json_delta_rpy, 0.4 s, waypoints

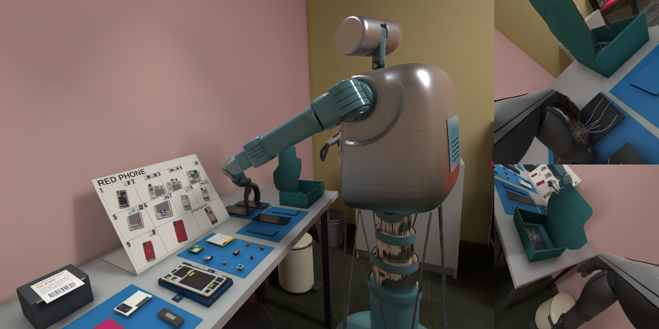R 390 -328 153, 0 0 -100, 81 59 0, 96, tips 15 -12 123, 21 106 124, 4 106 125. L 570 134 16, 0 -1 -100, -17 99 -1, 63, tips 15 -7 124, 21 -85 125, 4 -85 125. Base. Camera -271 951 433, 71 -68 -19, -70 -71 -9

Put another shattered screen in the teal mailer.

{"right": {"position": {"x": -0.1, "y": 0.0, "z": 0.1}}, "left": {"position": {"x": -16.9, "y": 14.5, "z": 54.8}, "rotation": {"roll": 0.0, "pitch": -0.1, "yaw": 2.8}, "grip": 0.50, "thumb": {"thumb_x": 0.9, "thumb_y": -18.9, "thumb_z": -1.7}, "index": {"index_x": -0.3, "index_y": 12.6, "index_z": -0.9}, "middle": {"middle_x": 0.0, "middle_y": 7.5, "middle_z": -1.0}}, "base": {"forward": -0.1, "left": 0.1, "turn_left": 0.0}}
